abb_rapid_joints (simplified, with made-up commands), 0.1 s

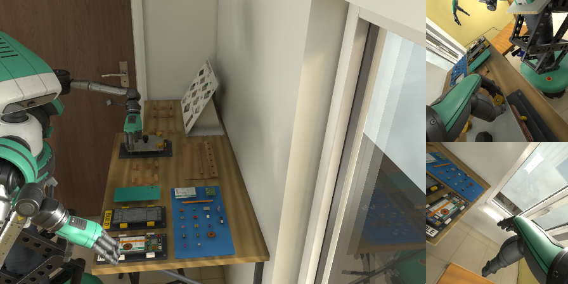R joints -4 46 60 135 71 -109 5, 322 -435 1029, 0 0 -100, 100 0 0, 96, tips 15 -12 123, 21 106 124, 4 106 125, -13 107 122, -28 104 102. L joints 68 92 -66 109 126 -76 -85, 373 340 905, 1 -1 -100, 8 100 -1, 18, tips 18 -29 124, 25 -62 126, 7 -63 125, -10 -42 56, -22 -42 51. Torso joints 221. Base. Camera 507 -1190 1761, 13 87 -48, 99 -13 3
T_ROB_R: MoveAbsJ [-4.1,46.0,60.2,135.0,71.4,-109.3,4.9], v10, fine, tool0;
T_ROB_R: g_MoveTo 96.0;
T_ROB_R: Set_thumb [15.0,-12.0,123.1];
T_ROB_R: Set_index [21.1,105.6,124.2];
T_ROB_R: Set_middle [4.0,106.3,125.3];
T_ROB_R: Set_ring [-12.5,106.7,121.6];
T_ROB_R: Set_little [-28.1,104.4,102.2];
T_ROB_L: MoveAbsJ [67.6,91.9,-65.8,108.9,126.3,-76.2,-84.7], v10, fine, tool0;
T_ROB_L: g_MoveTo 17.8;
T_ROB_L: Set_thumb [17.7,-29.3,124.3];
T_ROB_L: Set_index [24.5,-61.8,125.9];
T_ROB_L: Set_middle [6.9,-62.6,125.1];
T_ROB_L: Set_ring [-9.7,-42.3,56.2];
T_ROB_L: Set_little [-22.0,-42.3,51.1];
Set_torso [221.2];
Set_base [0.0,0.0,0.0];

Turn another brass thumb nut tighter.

T_ROB_R: MoveAbsJ [-4.1,46.1,60.1,135.0,71.4,-109.3,5.0], v10, fine, tool0;
T_ROB_L: MoveAbsJ [67.8,89.8,-65.2,107.2,125.3,-80.0,-87.7], v100, fine, tool0;
T_ROB_L: g_MoveTo 3.0;
T_ROB_L: Set_thumb [16.2,-56.1,114.3];
T_ROB_L: Set_index [21.2,-46.3,120.4];
T_ROB_L: Set_middle [6.0,-48.6,119.1];
T_ROB_L: Set_ring [-9.8,-42.4,56.1];
T_ROB_L: Set_little [-21.4,-41.5,51.6];
Set_base [0.1,0.1,0.0];
